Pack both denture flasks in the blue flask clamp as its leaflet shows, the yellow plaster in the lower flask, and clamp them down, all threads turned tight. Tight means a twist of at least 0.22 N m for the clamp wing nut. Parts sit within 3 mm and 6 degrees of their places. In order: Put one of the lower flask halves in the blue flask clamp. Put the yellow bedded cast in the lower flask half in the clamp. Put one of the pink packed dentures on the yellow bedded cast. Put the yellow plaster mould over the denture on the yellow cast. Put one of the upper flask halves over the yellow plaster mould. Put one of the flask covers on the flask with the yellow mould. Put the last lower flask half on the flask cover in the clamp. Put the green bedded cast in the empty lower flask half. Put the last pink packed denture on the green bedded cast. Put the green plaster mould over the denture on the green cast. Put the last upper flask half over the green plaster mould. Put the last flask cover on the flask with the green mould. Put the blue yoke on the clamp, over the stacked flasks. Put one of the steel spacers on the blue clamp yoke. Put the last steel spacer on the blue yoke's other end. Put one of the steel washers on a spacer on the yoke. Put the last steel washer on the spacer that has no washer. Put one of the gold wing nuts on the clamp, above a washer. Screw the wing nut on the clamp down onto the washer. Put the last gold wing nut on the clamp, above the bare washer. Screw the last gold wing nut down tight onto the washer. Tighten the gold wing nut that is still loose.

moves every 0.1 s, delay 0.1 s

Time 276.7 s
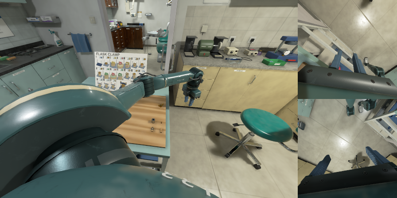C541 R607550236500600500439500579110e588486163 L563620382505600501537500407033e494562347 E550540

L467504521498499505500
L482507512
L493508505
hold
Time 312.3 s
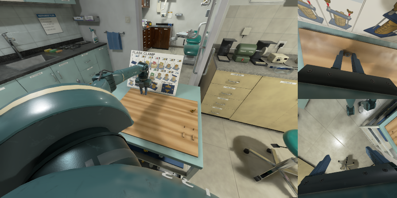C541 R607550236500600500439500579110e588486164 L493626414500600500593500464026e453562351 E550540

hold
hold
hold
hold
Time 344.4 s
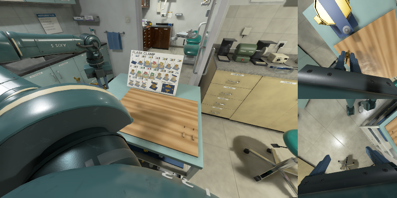C541 R607550236500600500439500579110e588486163 L442578367500600500587500549016e399516306 E550540

L479474524500469500500
L483488520500475501500
L488502514500482501500
L493508507501491500500
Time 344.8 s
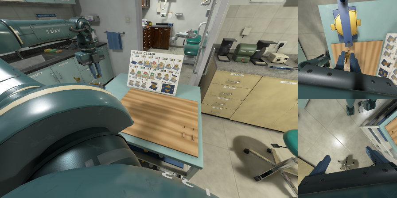C541 R607550236500600500439500579110e588486164 L433568378500600499555501584016e402514310 E550540

L498507502501497500500
L500504500
hold
hold
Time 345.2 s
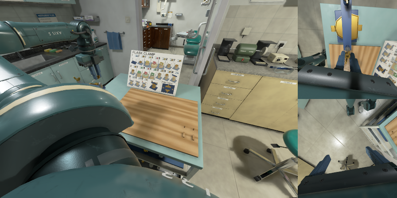C541 R607550236500600500439500579110e588486164 L432571379500600500550500586016e402514310 E550540

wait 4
L500501500
L500504500
L500505500
L499506500
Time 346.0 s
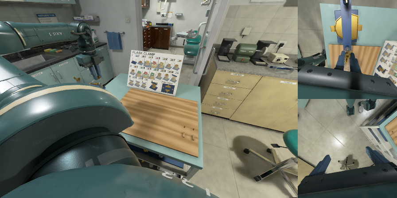C541 R607550236500600500439500579110e588486164 L432572379500600500551500586016e402514310 E550540

L499506500
L500506500
L501505500
L500506500
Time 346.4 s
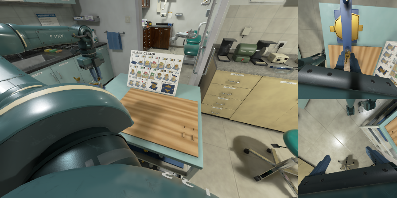C541 R607550236500600500439501579110e588486164 L432574379500600500551500586016e402515310 E550540

L500506500
L500506500e499505502
L500505500
L500505500
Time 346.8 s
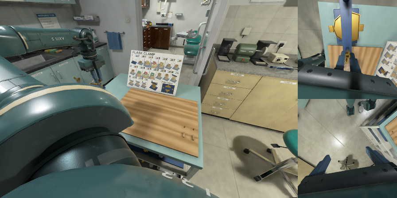C541 R607550236500600500439500579110e588486164 L432577379500600500551500586016e402516311 E550540

L500504500
L500503500
L500502500
hold
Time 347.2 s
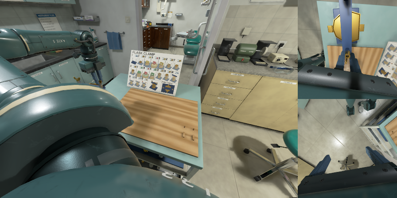C541 R607550236500600500439500579110e588486164 L432578379500600500551500586016e402516311 E550540

hold
L500501500500523500500
L500501500500546500500
L500501500500556500500
L500501500500557500500e497510500
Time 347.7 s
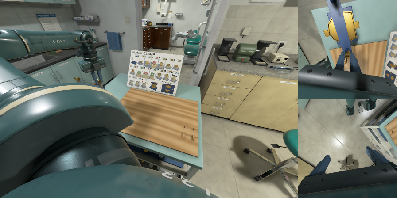C541 R607550236500600500439500579110e588486164 L432578379500600500582500558016e401518311 E550540

L500501500500557500500
L500501500500557500500
L500501500500556500500
L500501500500556500500e498508501
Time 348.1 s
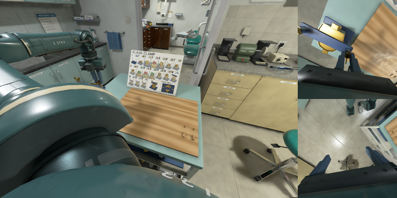C541 R607550236500600500439500579110e588486164 L432578379500600500598500478016e401520311 E550540

L500501500500557500500
L500501500500557500500
L500501500500557500500e498507500
L500501500500556500500
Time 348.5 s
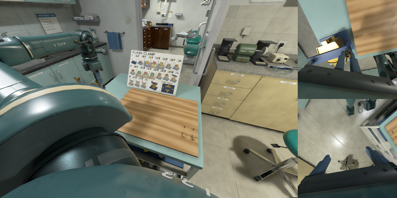C541 R607550236500600500439501579110e588486164 L432579379500600500550500413016e400524311 E550540

L500501500500556500500
L500501500500556500500
L500501500500557500500e499507501
L500501500500553500500
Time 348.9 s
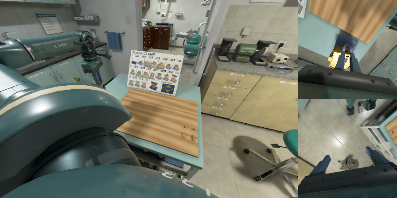C541 R607550236500600500439501579110e588486164 L432579379500600500471500404016e399526312 E550540

L500501500500534500500
hold
hold
hold
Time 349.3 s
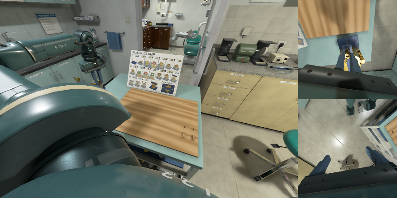C541 R607550236500600500439500579110e588486164 L432579379500600500435500424016e399527312 E550540

L500501500500500500532
hold
hold
hold
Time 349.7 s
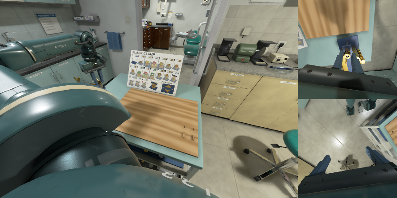C541 R607550236500600500439500579110e588486163 L432579379500600500435500424029e399527312 E550540

hold
hold
L501500493
L505500482
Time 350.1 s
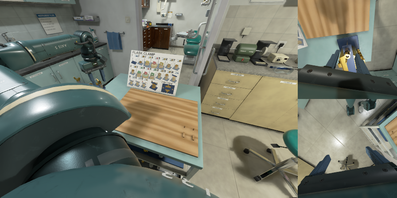C541 R607550236500600500439501579110e588486163 L432579379500600500435500424048e399526311 E550540

L504500476
L499500476
L491500482
L483500488e494502483
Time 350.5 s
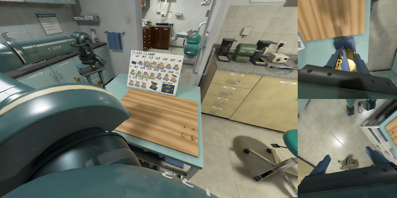C541 R607550236500600500439501579110e588486164 L432579370500600500435500424048e396525303 E550540

L478500497
L476500507
L479500515
L486501521
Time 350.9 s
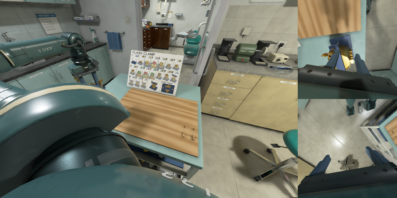C541 R607550236500600500439500579110e588486164 L424579370500600500435500424048e395525301 E550540

L496501522
L506500520
L515500514
L521500507
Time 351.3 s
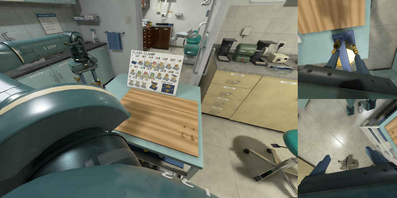C541 R607550236500600500439500579110e588486164 L423579377500600499435499424047e397526307 E550540

L523500497
L523500488
L517500481e496501491
L509500477
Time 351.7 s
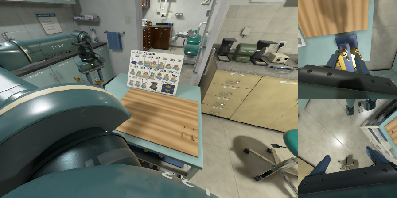C541 R607550236500600500439501579110e588486163 L432579376499600500435500424048e398526308 E550540

L498500479
L488501483
L481501490
L477500499
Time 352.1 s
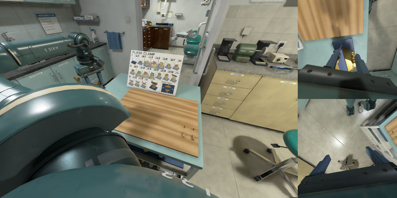C541 R607550236500600500439501579110e588486163 L430579368500600500435500424048e395525301 E550540

L477500509
L481500518
L489500522
L499501522
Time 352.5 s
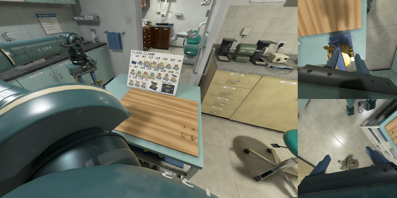C541 R607550236500600500439500579110e588486164 L422579373500600499435500424048e396525304 E550540

L509501518
L517500512e505505515
L522500504e503504509
L524500495e500502501
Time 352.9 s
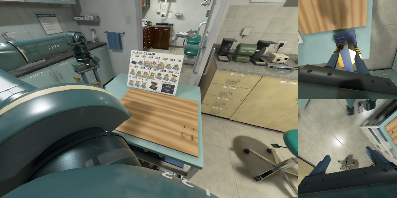C541 R607550236500600500439501579110e588486164 L426579379500600499435499424047e398527310 E550540

L521500485
L515500479
L505500478
L495500480
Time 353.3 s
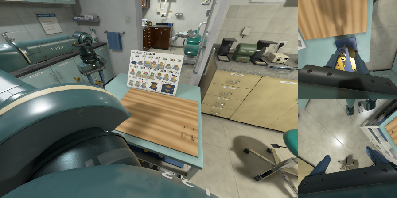C541 R607550236500600500439501579110e588486163 L433580373500600500435500424048e397526306 E550540

L486500485
L479500493
L476500503
L478500512
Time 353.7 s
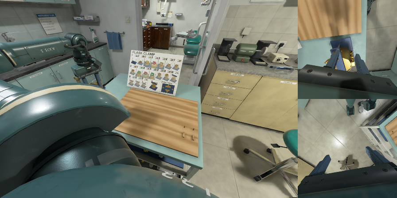C541 R607550236500600500439500579110e588486164 L427580368500600500435500424048e395525300 E550540

L484501519
L492501522e505505518
L502501521e506506520
L512500517
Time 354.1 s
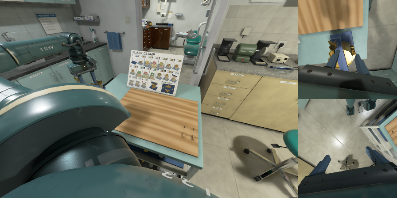C541 R607550236500600500439500579110e588486164 L422580375500600499435500424048e396526304 E550540

L519500510
L523500501
L523501491
L519500483
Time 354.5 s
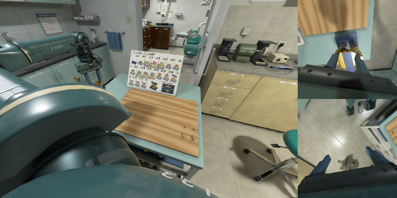C541 R607550236500600500439501579110e588486163 L429580378500600500435499424048e398526310 E550540

L511500478
L501500478
L491500482
L484500488e494502483
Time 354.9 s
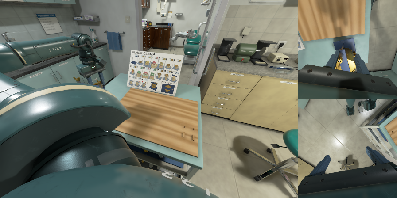C541 R607550236500600500439501579110e588486163 L432580370500600500435500424048e396525303 E550540

L479500496
L476500506
L479500514
L485500520
